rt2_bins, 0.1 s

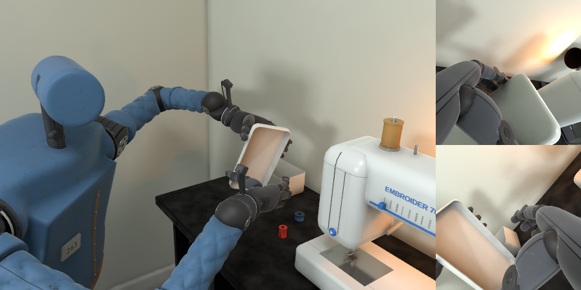R 574 193 169, -40 91 -5, 89 38 -27, 96, tips 17 -26 116, 31 119 115, 6 120 116, -19 120 113. L 586 277 238, 41 -88 -23, -85 -46 27, 96, tips 17 16 120, 29 -107 123, 6 -105 124, -18 -105 121. Camera 684 -707 628, -21 90 -38, 97 23 -1

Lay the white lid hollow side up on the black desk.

0 129 130 127 131 129 128 0 128 128 128 128 128 128 128 128 128 128 128 128 127 124 131 118 124 127 12 128 128 128 128 128 128 128 128 128 128 128 128
